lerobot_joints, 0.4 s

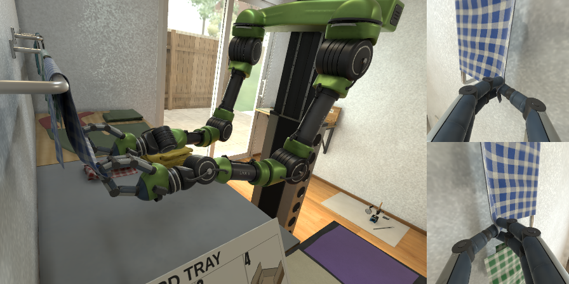R joints -19 15 86 -41 -28 41, 764 -66 1148, 87 0 50, -50 -1 87, 0, tips 0 -6 146, 12 6 148, -12 0 146. L joints -8 12 91 -20 -24 20, 764 159 1149, 87 0 50, 50 0 -87, 0, tips 0 7 145, 12 1 146, -12 -4 147. Torso joints 678. Base. Camera 842 583 1382, -58 -73 -36, -80 58 12
{"right_j1.pos": -18.7, "right_j2.pos": 15.3, "right_j3.pos": 86.1, "right_j4.pos": -41.4, "right_j5.pos": -28.1, "right_j6.pos": 41.5, "right_grip.pos": 0, "right_thumb_x.pos": 0.0, "right_thumb_y.pos": -5.9, "right_thumb_z.pos": 146.0, "right_index_x.pos": 11.5, "right_index_y.pos": 5.5, "right_index_z.pos": 147.5, "right_middle_x.pos": -11.5, "right_middle_y.pos": 0.3, "right_middle_z.pos": 145.8, "left_j1.pos": -8.0, "left_j2.pos": 11.9, "left_j3.pos": 90.9, "left_j4.pos": -20.2, "left_j5.pos": -24.3, "left_j6.pos": 20.0, "left_grip.pos": 0, "left_thumb_x.pos": 0.0, "left_thumb_y.pos": 7.0, "left_thumb_z.pos": 145.0, "left_index_x.pos": 11.5, "left_index_y.pos": 0.8, "left_index_z.pos": 146.1, "left_middle_x.pos": -11.5, "left_middle_y.pos": -3.7, "left_middle_z.pos": 147.2, "t1.pos": 678.0, "forward.pos": 0.0, "left.pos": 0.0, "turn_left.pos": 0.0}

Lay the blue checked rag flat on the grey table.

{"right_j1.pos": -20.3, "right_j2.pos": 10.0, "right_j3.pos": 98.1, "right_j4.pos": -35.0, "right_j5.pos": -35.7, "right_j6.pos": 34.1, "right_grip.pos": 0, "right_thumb_x.pos": 0.0, "right_thumb_y.pos": 27.7, "right_thumb_z.pos": 122.3, "right_index_x.pos": 11.5, "right_index_y.pos": -21.2, "right_index_z.pos": 131.7, "right_middle_x.pos": -11.5, "right_middle_y.pos": -23.4, "right_middle_z.pos": 130.5, "left_j1.pos": -8.7, "left_j2.pos": 6.6, "left_j3.pos": 102.3, "left_j4.pos": -16.8, "left_j5.pos": -32.0, "left_j6.pos": 16.0, "left_grip.pos": 0, "left_thumb_x.pos": 0.0, "left_thumb_y.pos": -23.9, "left_thumb_z.pos": 124.4, "left_index_x.pos": 11.5, "left_index_y.pos": 24.6, "left_index_z.pos": 130.9, "left_middle_x.pos": -11.5, "left_middle_y.pos": 22.7, "left_middle_z.pos": 131.7, "t1.pos": 678.0, "forward.pos": 0.2, "left.pos": 0.0, "turn_left.pos": 0.0}
